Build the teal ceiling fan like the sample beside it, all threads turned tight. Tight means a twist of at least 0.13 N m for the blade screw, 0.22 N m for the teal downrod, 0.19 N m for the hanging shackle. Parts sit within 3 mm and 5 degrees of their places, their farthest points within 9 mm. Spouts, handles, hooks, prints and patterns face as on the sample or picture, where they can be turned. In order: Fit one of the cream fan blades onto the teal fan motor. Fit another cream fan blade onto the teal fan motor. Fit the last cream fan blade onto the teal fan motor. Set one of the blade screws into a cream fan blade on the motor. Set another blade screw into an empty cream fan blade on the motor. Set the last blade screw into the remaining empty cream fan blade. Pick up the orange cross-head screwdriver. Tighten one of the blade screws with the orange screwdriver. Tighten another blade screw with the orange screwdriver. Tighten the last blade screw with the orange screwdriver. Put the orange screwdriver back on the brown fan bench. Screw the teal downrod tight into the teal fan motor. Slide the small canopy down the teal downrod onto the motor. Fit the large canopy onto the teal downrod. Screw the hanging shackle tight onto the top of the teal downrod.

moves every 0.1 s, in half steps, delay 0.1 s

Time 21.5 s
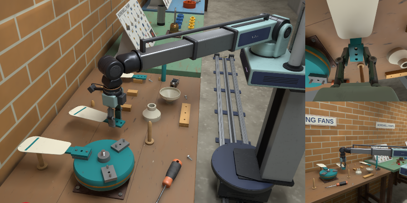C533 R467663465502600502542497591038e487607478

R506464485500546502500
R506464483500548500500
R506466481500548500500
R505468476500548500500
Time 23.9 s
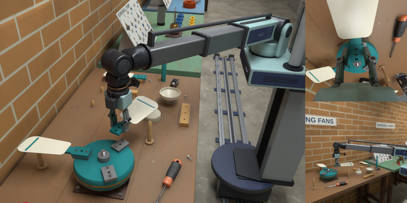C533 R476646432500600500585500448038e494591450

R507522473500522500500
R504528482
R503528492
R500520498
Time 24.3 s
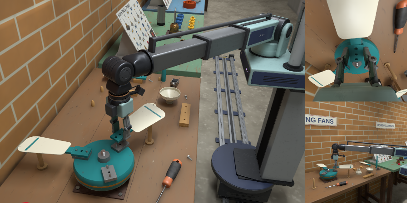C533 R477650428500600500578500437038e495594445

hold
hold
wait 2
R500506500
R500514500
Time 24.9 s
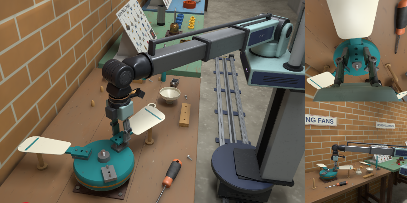C533 R477651428500600500578500437038e495596445

R500520500
R500522500
R500522500
R500518500
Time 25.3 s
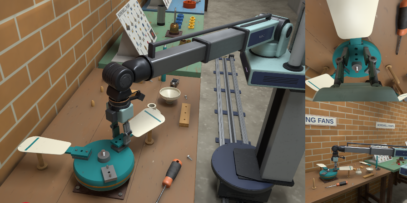C533 R477654428500600500578500437038e495599445

R500512500
hold
hold
hold
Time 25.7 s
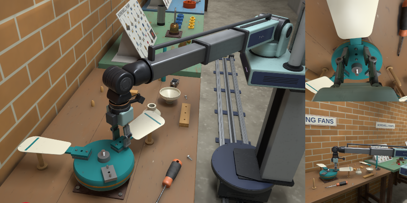C533 R477657428500600500578500437038e495601445

R500500500500500500516
hold
hold
hold
hold
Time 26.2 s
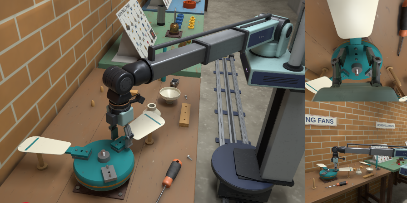C533 R477657428500600500578500437054e495601445

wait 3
R500490500500500500508
R502476502
R501456510500502500500
R501444524500504500500
R504444557500510500500
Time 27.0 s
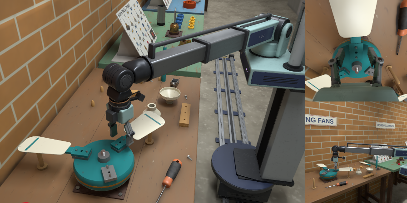C533 R477654428500600500578500437062e495598445

R506452589500516500500
R507464618500522500500
R509474634500526500500
R508486640500528500500
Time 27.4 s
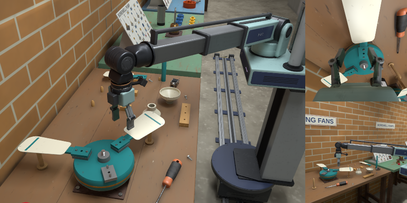C533 R478645441500600500572500431062e496590457

R508492642500528500500
R508496642500526500500
R508498642500526500500
R508502642502526500500
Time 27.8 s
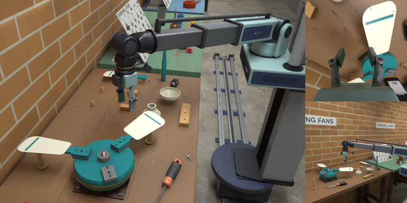C533 R479643465500600499560499420062e499589480

R508504642502528500500
R508506642502528500500
R510506642500528498500
R510508642500528498500
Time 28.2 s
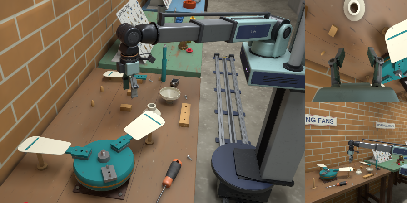C533 R480643489500600500547500412062e502589502

R508510642500526500500
R508512642502526500500
R508514642502526500500
R508516642502528500500
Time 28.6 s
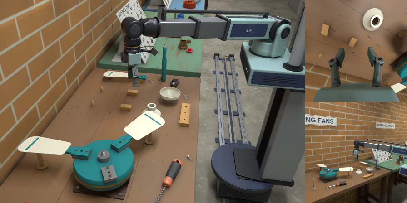C533 R482645514500600499532499405062e504591524

R508518640500528500500
R508518640500528500500
R508520640500526500500
R508524640502526500500
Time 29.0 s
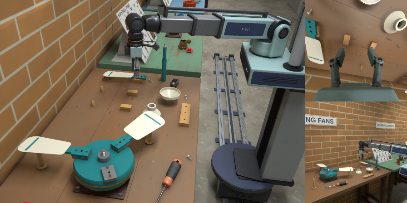C533 R483648538500600499516499401062e507593546

R508528640502528500500
R508534638502528500500
R509540634502526500500
R507548616500522498500
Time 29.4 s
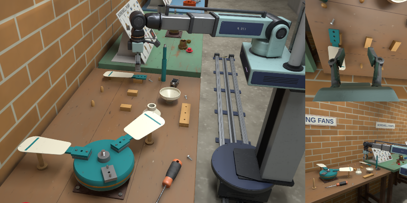C533 R484652562500600499500499400062e509597566

R505554595500518500500
R503550561500512500500
R502540532502508500500
R501524512
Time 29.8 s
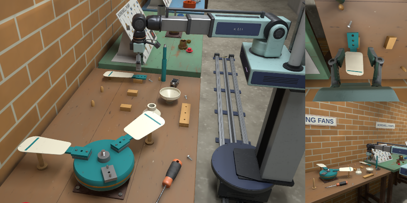C533 R486661579501600499488499401062e510605581

hold
R500504500
hold
hold
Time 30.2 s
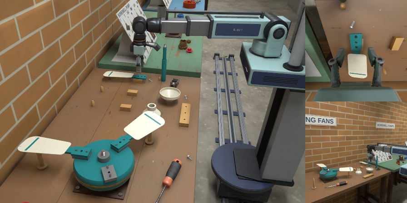C533 R486664581501600500486500401062e510607582

hold
R500510500
R500522500
R500540500
R500554500
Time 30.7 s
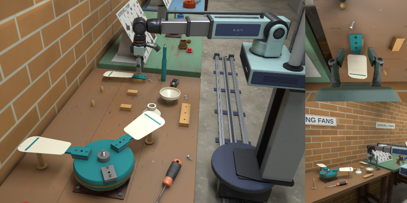C533 R486666581501600500486500401062e510609582

R500552500
R500540500
R502522500
hold
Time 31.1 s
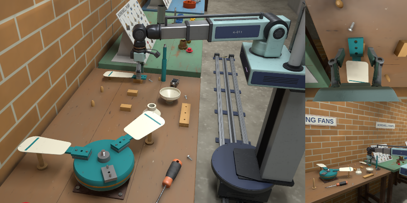C533 R486674581501600500486500401062e510616582

R500502500
hold
hold
R500500500500500500460
R500500500500500500460
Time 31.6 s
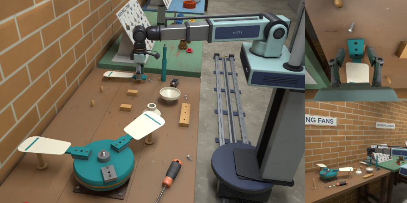C533 R486675581501600500486500401062e510617582

R500500500500500500460
R500500500500500500460
R500500500500500500490
R500500500500500500490
R500500500500500500490
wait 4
R500490500
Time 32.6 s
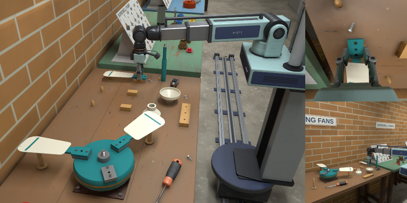C533 R486675581501600500486500401037e510617582

R500476498500498500500
R497450494500494500500
R492426483500488500500
R483412458500478500500
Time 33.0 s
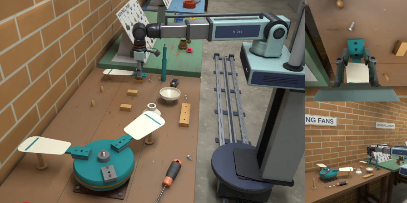C533 R485670580501600500488500401037e510614582

R474408433500468500500
R464418407500462500500
R460432391500458500500
R459448381500456500500
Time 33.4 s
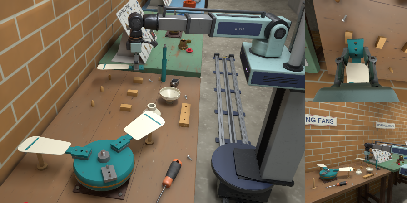C533 R481655569501600500507500400037e506601573

R462460375500456500500
R465470371498456500500
R467478369498456500500
R471484368498454500500
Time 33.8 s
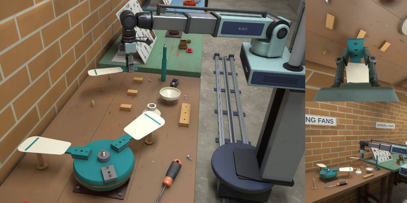C533 R474648547501600500532500405037e499594555

R473486366500454502500
R477490365500454502500
R482492363500456500500
R486496361498456500500
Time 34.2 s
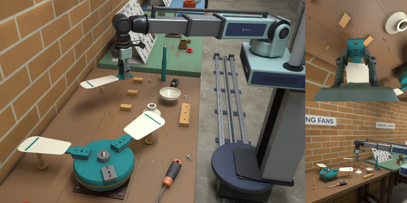C533 R470646524500600501557500418037e493592535

R490496362498456500500
R494498362498456500500
R498500363500456500500
R502502363500456500500
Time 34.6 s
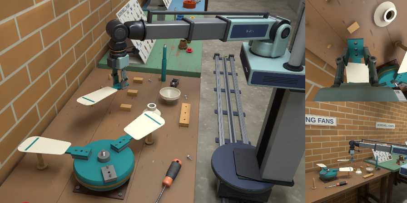C533 R468645501501600501576500435037e490591514

R504502362500454500500
R508500362498454500500
R510500362498456500500
R514500363498456500500
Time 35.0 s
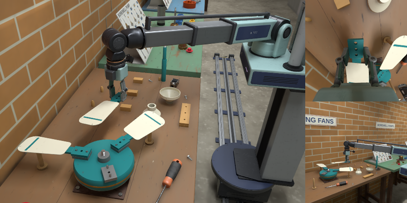C533 R469646477501600501591500458037e489591492

R516498363500456502500
R516498363500456502500
R516496363498456500500
R516494363498454500500
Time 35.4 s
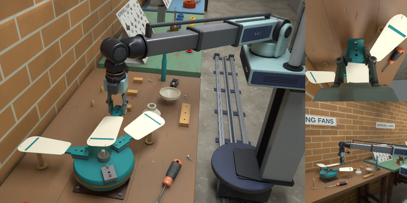C533 R471645453500600501599500483037e491591471

R516490365498454500500
R514488365500456500500
R511486366500456500500
R506486380500458500500
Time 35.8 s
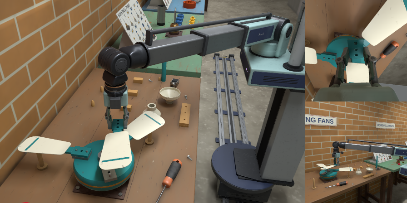C533 R474644430500600501599500510037e492589449

R504486398500460500500
R501488422498468500500
R498490445498478500500
R500494468
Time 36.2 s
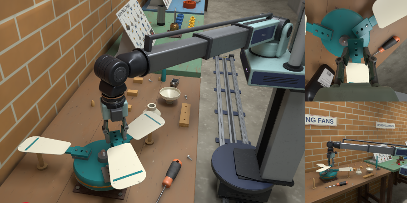C533 R474642413500600501595500532037e492587431

hold
hold
hold
hold
B500505500
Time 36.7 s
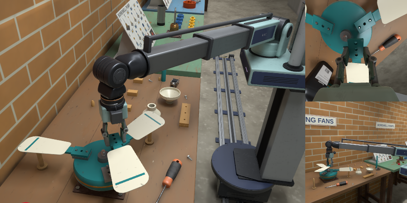C533 R474641410500600500594500535037e492587428

B500517500
B501532500
B501540500
B500537501
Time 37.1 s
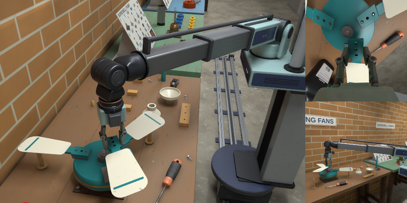C533 R473641404500600500594500535037e491587421

B500524501
R500496504
hold
hold
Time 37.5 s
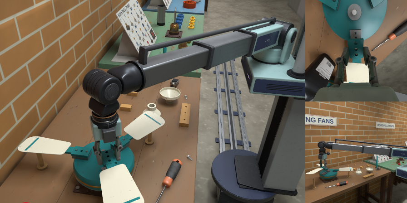C533 R472641391500600501594500535037e489587409

hold
hold
hold
R500508500
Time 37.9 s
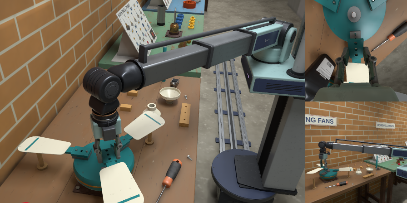C533 R472641393500600500594500535037e489587410

R498520500
R498538502
R498552502
R498550502
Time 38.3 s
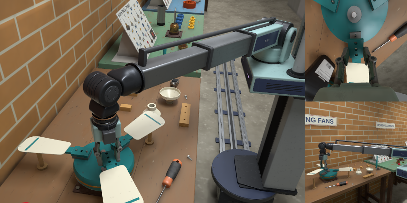C533 R472645393500600500594500535037e489589410

R498538500
R500520500
R500510500
hold
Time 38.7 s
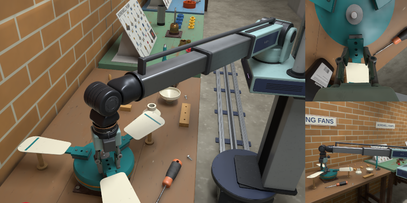C533 R471651393500600500594500535037e489596410

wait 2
R500506500
R500514500
R500520500
R500524500
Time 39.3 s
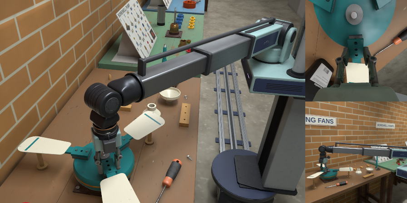C533 R471652393500600500594500535037e489597410

R500522500
R500520500
hold
R500506500
